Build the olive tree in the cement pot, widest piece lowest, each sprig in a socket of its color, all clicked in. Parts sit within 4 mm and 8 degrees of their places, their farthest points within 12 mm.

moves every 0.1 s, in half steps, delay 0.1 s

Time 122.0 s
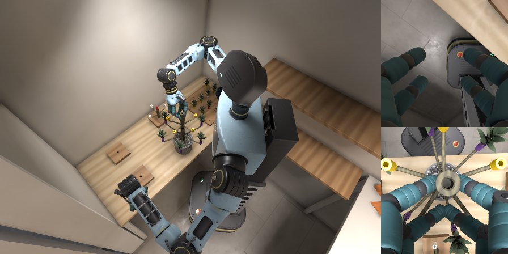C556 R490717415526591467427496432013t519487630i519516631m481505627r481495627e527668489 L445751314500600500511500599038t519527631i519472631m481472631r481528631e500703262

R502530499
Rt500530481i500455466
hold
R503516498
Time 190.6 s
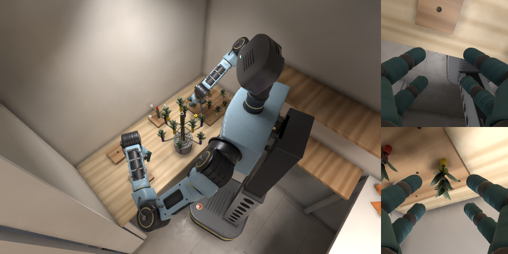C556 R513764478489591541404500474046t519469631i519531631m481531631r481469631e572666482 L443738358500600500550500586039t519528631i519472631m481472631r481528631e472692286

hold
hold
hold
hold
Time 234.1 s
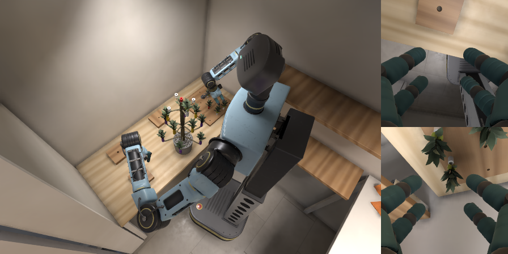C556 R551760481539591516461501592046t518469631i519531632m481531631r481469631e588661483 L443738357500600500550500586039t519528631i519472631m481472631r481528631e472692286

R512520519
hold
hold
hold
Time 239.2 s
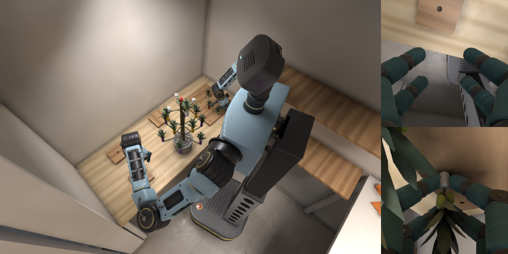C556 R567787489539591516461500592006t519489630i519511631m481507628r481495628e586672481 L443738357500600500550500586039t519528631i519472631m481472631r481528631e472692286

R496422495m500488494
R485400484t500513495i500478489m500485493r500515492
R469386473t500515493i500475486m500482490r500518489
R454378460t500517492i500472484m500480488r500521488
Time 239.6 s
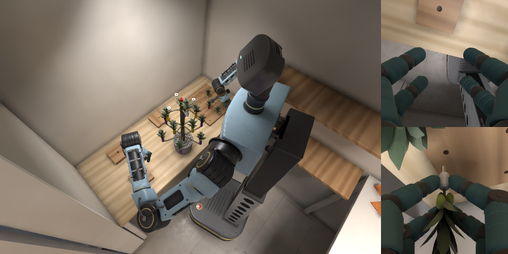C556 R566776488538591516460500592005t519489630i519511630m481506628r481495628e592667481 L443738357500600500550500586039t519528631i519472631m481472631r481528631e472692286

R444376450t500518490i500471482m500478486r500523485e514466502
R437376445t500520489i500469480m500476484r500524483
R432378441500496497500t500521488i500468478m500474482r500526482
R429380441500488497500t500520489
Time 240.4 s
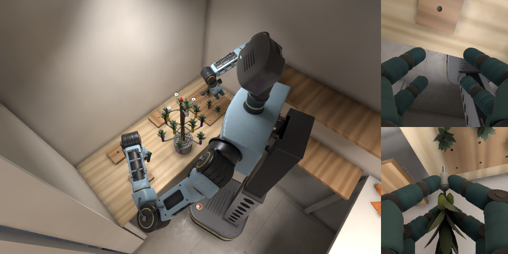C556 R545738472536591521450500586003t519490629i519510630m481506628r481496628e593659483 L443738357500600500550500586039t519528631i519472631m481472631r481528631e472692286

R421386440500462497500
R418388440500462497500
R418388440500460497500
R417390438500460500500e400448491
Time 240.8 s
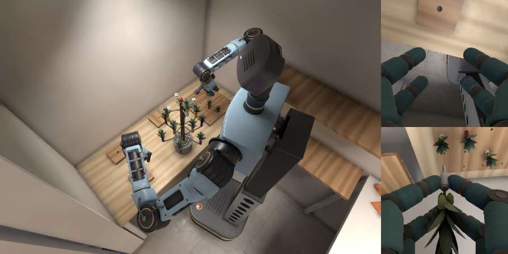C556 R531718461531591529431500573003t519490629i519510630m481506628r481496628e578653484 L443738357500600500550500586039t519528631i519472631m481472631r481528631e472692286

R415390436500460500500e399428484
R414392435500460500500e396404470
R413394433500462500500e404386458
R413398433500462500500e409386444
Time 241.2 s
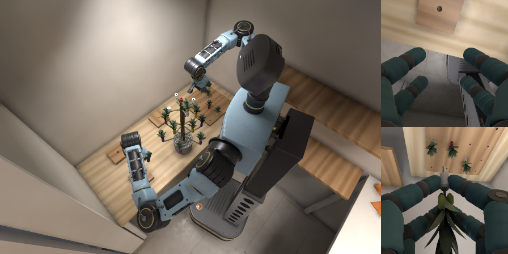C556 R519703453524591535419500558003t519490629i519510630m481506628r481496628e566644482 L443738357500600500550500586039t519528631i519472631m481472631r481528631e472692286

R412400432500464500500e419390434
R412404429500466500500e421408427
R411410424500470500500e426414418
R411416417500478500500e424430412
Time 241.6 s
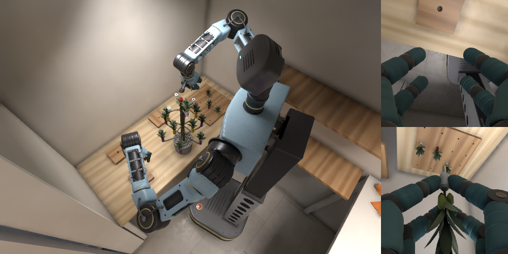C556 R504688442518590539409500541003t519490629i519510630m481506628r481496628e552627472 L443738357500600500550500586039t519528631i519472631m481472631r481528631e472692286

R410424410e424438402
R413438400e422450393
R417454392e423468390
R427472389e426488395
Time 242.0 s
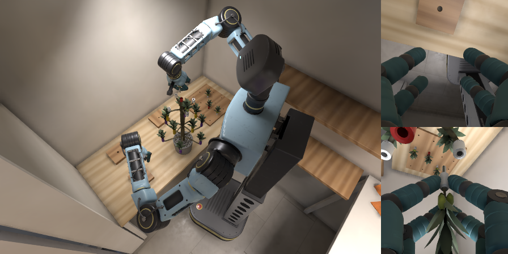C556 R490676427515590540406501534003t519490629i519510630m481506628r481496628e540616457 L443738357500600500550500586039t519528631i519472631m481472631r481528631e472692286

R440486392e434504405
R457498415i501466477e450510425
R474502440i501466476r500527481
R489504466t500522488i501465475m500473481r500527480
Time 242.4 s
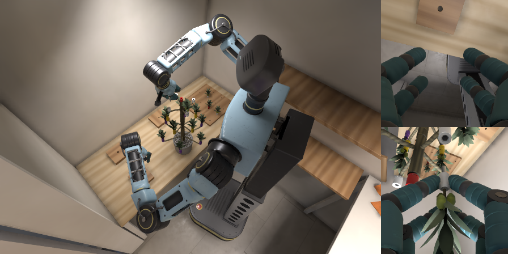C556 R480674410515590540406500534005t519489630i519510631m481506628r481496628e529615438 L443738356500600500550500586039t519528631i519472631m481472631r481528631e472692286

Rt500520490i501467478m500475483r500525483
Rt500515494i501475485m500483490r500517490
Rt500510497i501482491m500490495r500510495
Rt500510496i501482491
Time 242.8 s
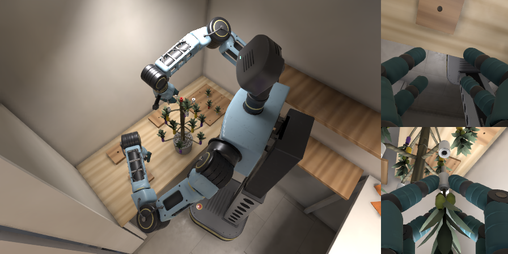C556 R479674408515590540406500534006t519488631i519511631m481506628r481496628e528616437 L443738357500600500550500586039t519528631i519472631m481472631r481528631e472692286

Ri501482491
Rt500513494i501479489m500487493r500513492
Rt500510496i501483492m500491496r500509495
Ri501483492
R505498504i501483492
Ri501483492
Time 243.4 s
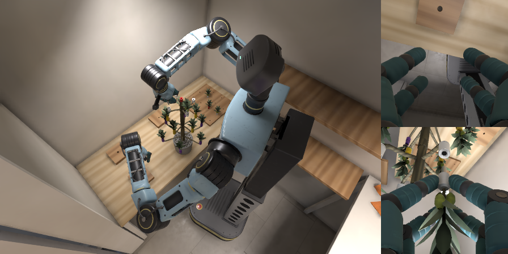C556 R479674408515590540406500534007t518488631i519511631m481507629r481495628e528616437 L443738356500600500550500586039t519528631i519472631m481472631r481528631e472692286

Ri501483492
R504500502i501483492
Ri501483492
Ri501483492
Ri502483492
R503506500i502483492
R503518500i502483492
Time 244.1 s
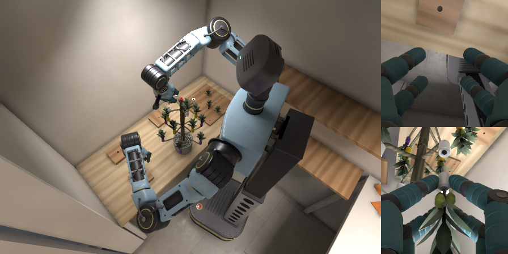C556 R479674408515590540406500534007t518488631i519511631m481507629r481495628e528616437 L443738356500600500550500586039t519528631i519472631m481472631r481528631e472692286

R503528500i502483492
R503532500i502483492
R503530500i502483492
R503528500i502483492
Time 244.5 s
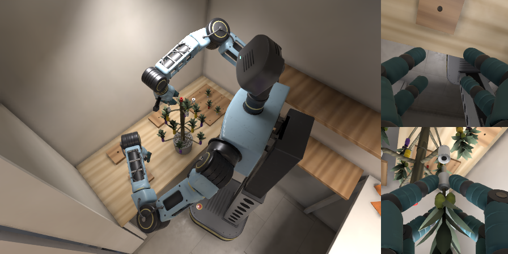C556 R479678408515590540406500534007t518488631i519511631m481507629r481495628e527617437 L443738356500600500550500586039t519528631i519472631m481472631r481528631e472692286

R503526500i502483492
R503524500i502483492
R504524502t500510496i502481491m500489495r500511495
R502522503t500509497i502483492m500491496r500509496
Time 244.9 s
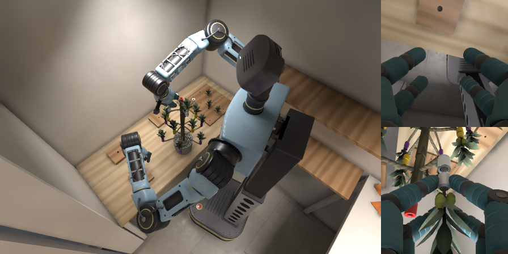C556 R479682408515590540406500534007t518488631i519511631m481507629r481495628e526619438 L443738356500600500550500586039t519528631i519472631m481472631r481528631e472692286

R504516502i502483492
Rt500512495i502480489m500488493r500513493
R504506502t500514494i502477487m500485491r500516491
R504498502t500516493i502474485m500482489r500518489
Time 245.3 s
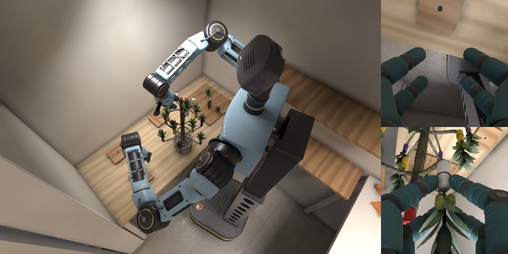C556 R479684408514591540406500534007t518488630i519511631m481507629r481495629e525620438 L443738356500600500550500586039t519528631i519472631m481472631r481528631e472692286

R504494502t500519491i502470481m500478486r500523485
R504494502t500522488i501466477m500474482r500526481
R504494502t500523488i501464475m500473481r500528480
Rt500520489i501467478m500476484r500524483
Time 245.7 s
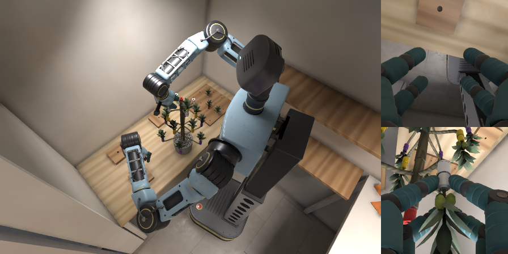C556 R479684408515590540406500534006t518489630i519511630m481506628r481496628e525620438 L443738356500600500550500586039t519528631i519472631m481472631r481528631e472692286

Rt500523488i501465475m500473481r500527480
Ri501465475
Ri501464475r500528480
R504496502t500514493i501476487m500482489r500518489
R504498502t500502499i500496498m500497498r500503498
R504500502t500498500i500502500m500502500r500498500
Rt500496500i500504500m500504500r500496500
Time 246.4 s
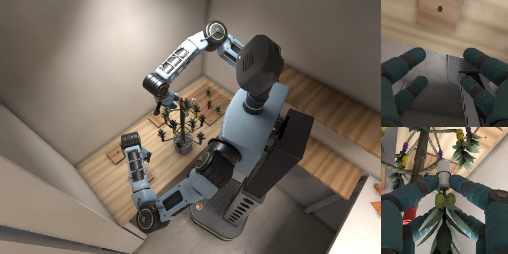C556 R479683408515590540406500534009t519487630i519513631m481507628r481494628e526620438 L443738356500600500550500586039t519528631i519472631m481472631r481528631e472692286

Rt500494500i500506500m500507501r500491501
Rt500493501i500507500m500508502r500490502
R505498504t500496500i500505500m500508502r500490502
R510490513m500506502r500493502
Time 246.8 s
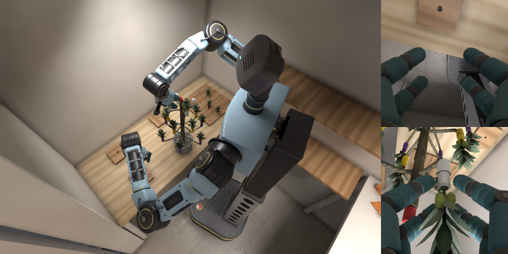C556 R479684408515590540406500534021t519481631i519518631m481514629r481487629e525620438 L443738357500600500550500586039t519528631i519472631m481472631r481528631e472692286

R516476531t500492500i500509500m500513501r500487501e522484521
R526458556t500488501i500512501m500515501r500486501e538474539
R532442581i500511500r500488500e553470555
R540434601t500494500e564472567
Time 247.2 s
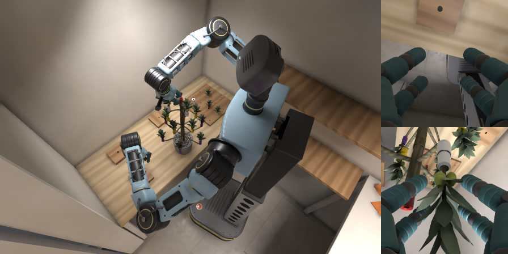C556 R481680413514590540406500534038t519472631i519527631m481526631r481474631e528618441 L443738356500600500550500586039t519528631i519472631m481472631r481528631e472692286

R540436613500502500500e571478572
R541450622500506500500i500501500r500498500e574480567
R539474626500512500500e574482557
R538508625500516500500e564494554
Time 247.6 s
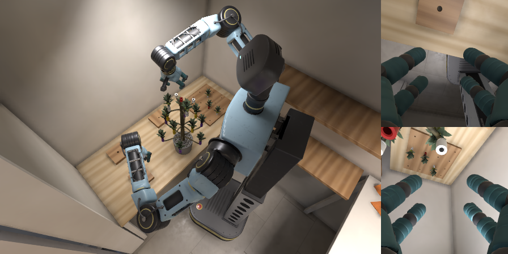C556 R487670434515591539407500536046t519469631i519531631m481531631r481469631e542613455 L443738357500600500550500586039t519528631i519472631m481472631r481528631e472692286

R538542617502518499500e552512554
R541574605502518499500e539528553
R543596591502520499500e533546556
R549610576500520500500
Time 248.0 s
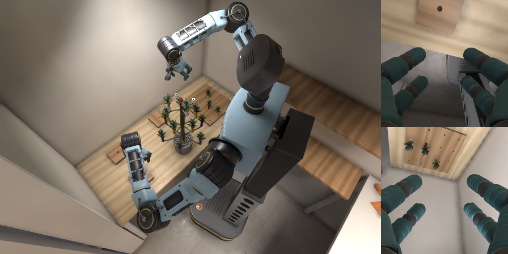C556 R492679451519591537411500546047t519469631i519531631m481531631r481469631e550616464 L443738357500600500550500586039t519528631i519472631m481472631r481528631e472691286

R553614565500520500500
R560616558500520500500
R563616552500520500500
R566616550500520500500e534566544
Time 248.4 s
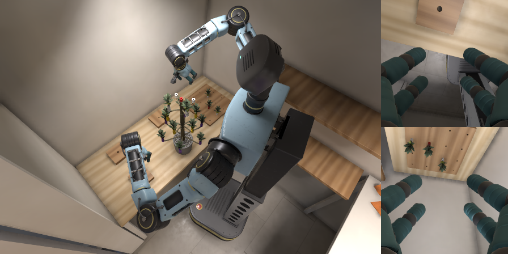C556 R501698462523591535417500555047t519469631i519531631m481531631r481469631e555624472 L443738357500600500550500586039t519528631i519472631m481472631r481528631e472692286

R567618547500520500500e537576545
R567618544500520500500e537584542
R566620543500518500500e542588538
R563620539501518502500e539592531
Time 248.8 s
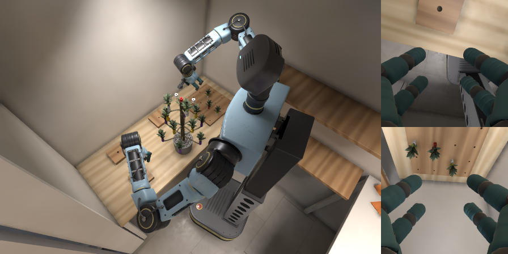C556 R509714468527591532422501563047t519469631i519531631m481531631r481469631e559633477 L443738357500600500550500586039t519528631i519472631m481472631r481528631e472692286

R564622537501516502500e538586523
R561624534501512502500e536584517
R557626532500508500500e530576512
R553628530e522574506 Le499506506
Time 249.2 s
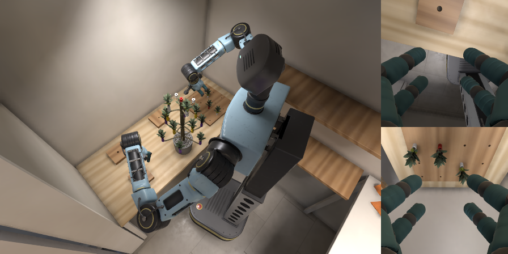C556 R519734475530591530428500569047t519469631i519531631m481531631r481469631e565647482 L443738357500600500550500586039t519528631i519472631m481472631r481528631e472691286

R548626526e516574501
R542616521
R535600516
R526576510
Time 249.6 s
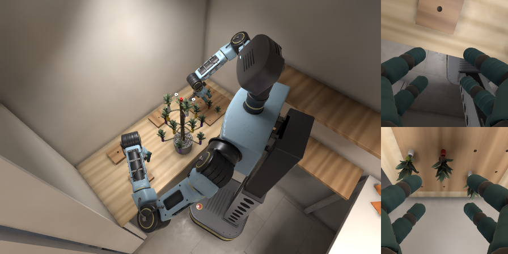C556 R526754479531590530429501571047t519469631i519531631m481531631r481469631e568659482 L443738357500600500550500586039t519528631i519472631m481472631r481528631e472692286

R518552507
R510528503
hold
hold
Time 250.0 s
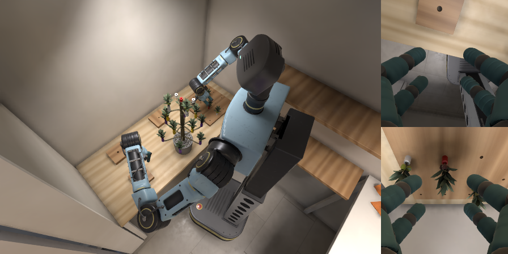C556 R529762480530591530429501570047t519469631i519531631m481531631r481469631e568663482 L443738357500600500550500586039t519528631i519472631m481472631r481528631e472692286

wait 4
R499498498
R498498497
hold
hold
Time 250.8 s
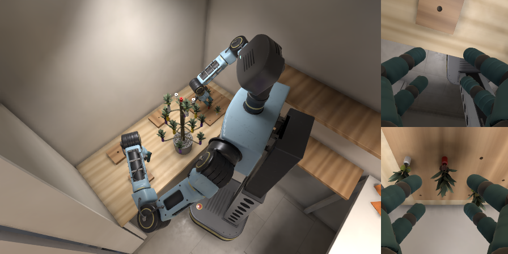C556 R528763480530591530429500570047t519469631i519531631m481531631r481469631e568664482 L443738357500600500550500586039t519528631i519472631m481472631r481528631e472692286

hold
hold
R511506507
R519512515
R530522525
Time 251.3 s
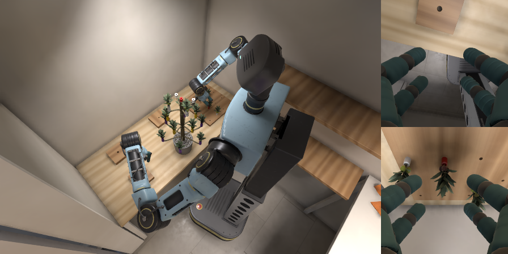C556 R528763480530591530429500570047t519469631i519531631m481531631r481469631e568664482 L443738357500600500550500586039t519528631i519472631m481472631r481528631e472692286

R536530530e528518501
R537540532
R536546530
R528554524
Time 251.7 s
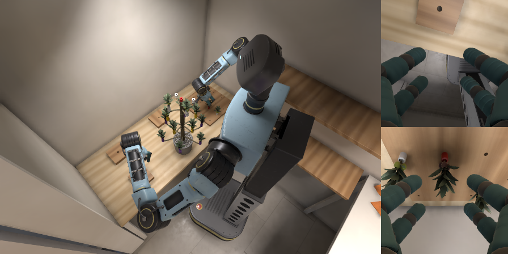C556 R534768485530591530429501570047t519469631i519531631m481531631r481469631e572667482 L443738357500600500550500586039t519528631i519472631m481472631r481528631e472692286

R518558514501500502500
R511564507
R507566502
R511564507
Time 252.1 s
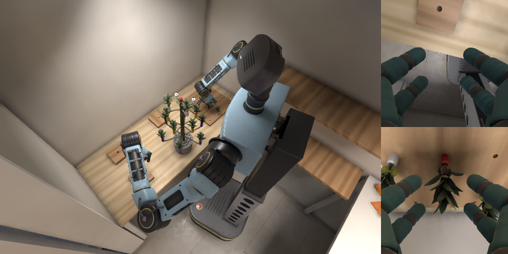C556 R536776488530591530429500571047t519469631i519531631m481531631r481469631e571670481 L443738357500600500550500586039t519528631i519472631m481472631r481528631e472692286

R515558513
R517548515
R517534515t500505500i500495500m500495500r500505500
R513522510
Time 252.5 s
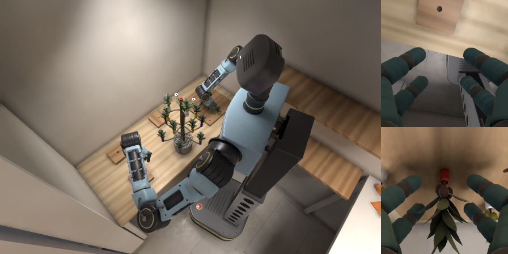C556 R538787490530591530429500571046t519469631i519531631m481531631r481469631e568677478 L443738357500600500550500586039t519528631i519472631m481472631r481528631e472692286

R509512505t500505500i500495500m500495500
Rt500505500i500495500m500495500r500505500
Rt500505500i500495500m500495500r500505500
Rt500505500i500495500m500495500r500505500
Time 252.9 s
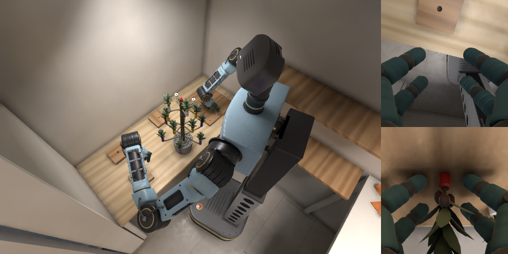C556 R540789491530591530429500570036t519474631i519526631m481526631r481474631e569678478 L443738357500600500550500586039t519528631i519472631m481472631r481528631e472692286

Rt500505500i500495500m500495500r500505500
Rt500505500i500495500m500495500r500505500
Rt500505500i500495500m500495500r500505500
Rt500505500i500495500m500495500r500505500
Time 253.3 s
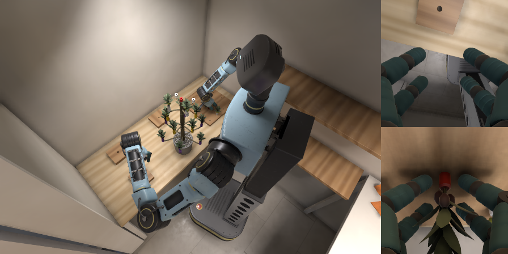C556 R540789491530591530429500570023t519481631i519521631m481520631r481480631e569678478 L443738357500600500550500586039t519528631i519472631m481472631r481528631e472692286

Rt500505500i500495500m500495500r500505500
Rt500505500i500495500m500495500r500505500
Rt500505500i500495500m500495500r500505500
Ri500495500m500495500r500505500
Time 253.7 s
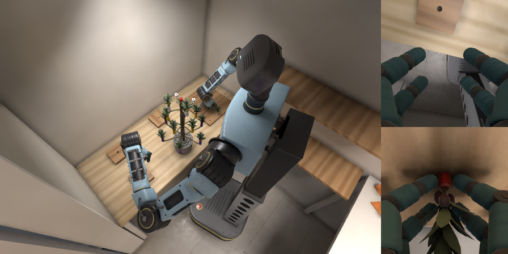C556 R540789491530591530429500570013t519487631i519516631m481514631r481485631e569678478 L443738357500600500550500586039t519528631i519472631m481472631r481528631e472692286

Rt500501500i500497500m500498500r500502500
Rt500506497i500490496m500491496r500508496
Rt500512494i500481491m500483491r500516492
Rt500513493i500479489m500481490r500518490
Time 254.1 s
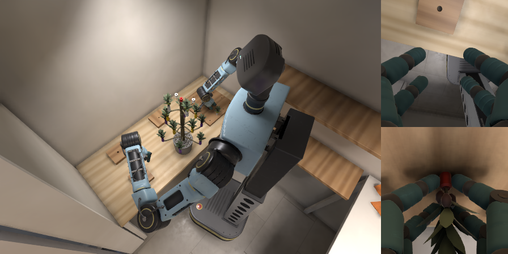C556 R540789491530591530429500571008t519489631i519514631m481508630r481491630e569678478 L443738357500600500550500586039t519528631i519472631m481472631r481528631e472692286

Rt500508497i500487494m500493496r500507497
R502496499t500506498
R502486499t500508497i500485493m500491496r500509496
R502470499t500509496m500490495e505478509
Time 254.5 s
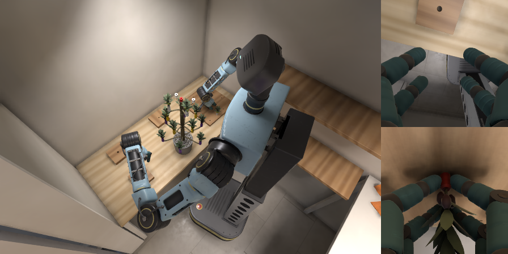C556 R540789491530591530429500570006t519490630i519512630m481506628r481494628e569677478 L443738357500600500550500586039t519528631i519472631m481472631r481528631e472692286

R502444499t500510495i500485493r500510495
R500420497t500510496i500485494
R497396492t500511495i500483492m500488494r500511494
R492378483500504500500t500513494i500479490m500484492r500516492
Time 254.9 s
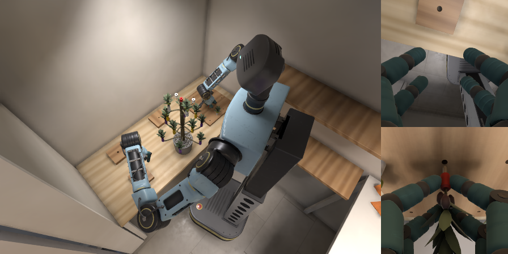C556 R539782491529591530429500570005t519490630i519512630m481505628r481494628e571673480 L443738357500600500550500586039t519528631i519472631m481472631r481528631e472692286

R485368471499508498500t500516492i500475487m500481489r500519489
R478366459499512498500t500518491i500473485m500479487r500521487e526446510
R472368451500514497500t500519490i500471482m500476484r500524485
R469372443500516497500t500521489i500469480m500474482r500526483
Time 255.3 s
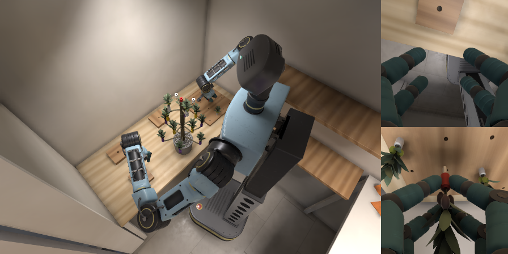C556 R537760487530591528432500573004t519491630i519511630m481505628r481494628e580662483 L443738357500600500550500586039t519528631i519472631m481472631r481528631e472692286

R467376437500516497500t500520489i500469481m500475483r500525484
R463378433500518497500t500519490i500470482m500476484r500524485
R462380428499518498500
R461380427499520498500t500517491i500472483m500477485r500522486
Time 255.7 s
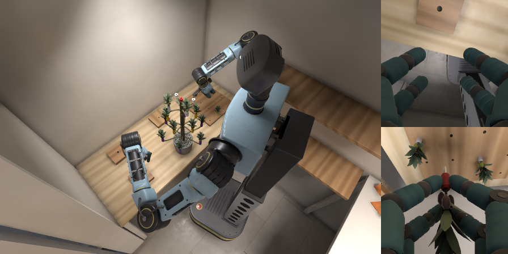C556 R531741477533591526439500579003t519492630i519511630m481505628r481495628e578657484 L443738357500600500550500586039t519528631i519472631m481472631r481528631e472692286

R458384423499520498500e453464498 Le500500503
R457386422502520499500i500473484m500478486r500521486
R456388420502520499500
R455388419500522497500
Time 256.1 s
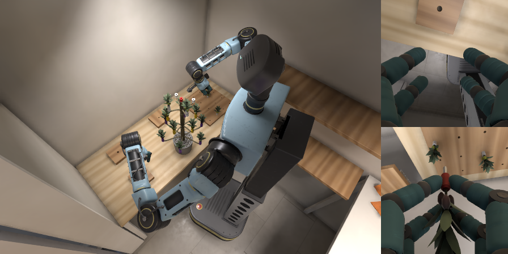C556 R525722465535591523447499585003t519492630i519511630m481505628r481495628e571651483 L443738357500600500550500586039t519528631i519472631m481472631r481528631e472692286

R455390416499522498500e428450482
R454392414499520498500e425428475
R453394413499520498500e422414464
R453394413499520498500e426408456
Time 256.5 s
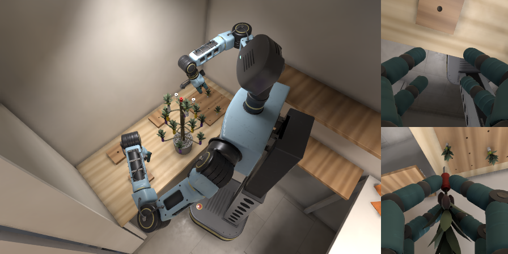C556 R518705452538591519457500590003t519492630i519511630m481505628r481495628e560642480 L443738357500600500550500586039t519528631i519472631m481472631r481528631e472692286

R453396410499522498500e431414450
R452396408500520500500e435412442
R451398407500520500500e437424438
R451402407498520501500e439434434
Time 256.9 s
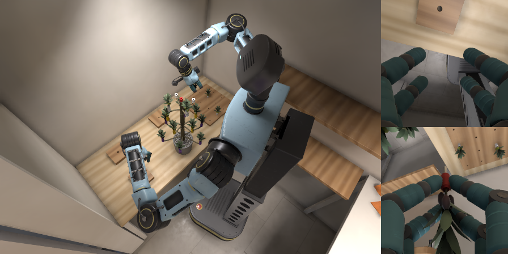C556 R510689438540591514467500594003t519492630i519511630m481505628r481495628e550628471 L443738357500600500550500586039t519528631i519472631m481472631r481528631e472692286

R451406404498518501500
R451408404498518501500
R455416409500516500500
R456428417499514498500
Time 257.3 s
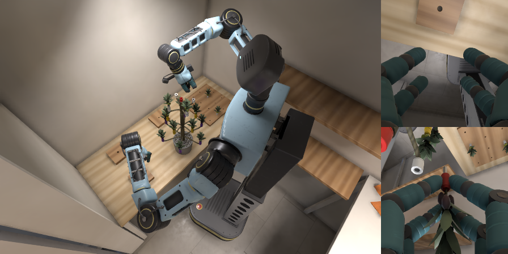C556 R503676425541591511475500597003t519492630i519511630m481505628r481495628e543621463 L443738357500600500550500586039t519528631i519472631m481472631r481528631e472692286

R468446436
R477462454498506501500
R489478476498504501500
R497490490t500514493i500476487m500482489r500518490
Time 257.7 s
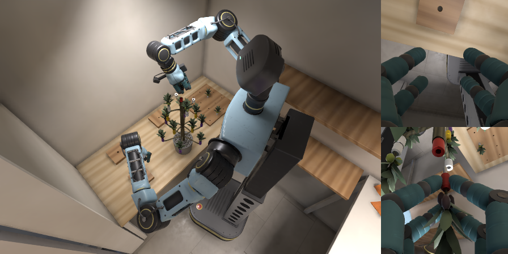C556 R497666413542590508481500598004t519491630i519511630m481505628r481495628e536618454 L443738356500600500550500586039t519528631i519472631m481472631r481528631e472692286

Rt500509497i500484493m500490495r500510496
Rt500507498i500487495m500493497r500506497
hold
Ri500487495m500493497
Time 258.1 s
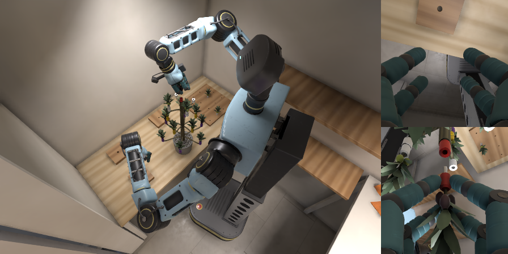C556 R496665412542591507482500598006t519490631i519512631m481505629r481494629e535618452 L443738357500600500550500586039t519528631i519472631m481472631r481528631e472692286

Rt500508497i500488495m500494497r500506497
Rt500507497r500505498
Ri500489496m500495498
R505500504t500506497i500490496m500496498r500504498
hold
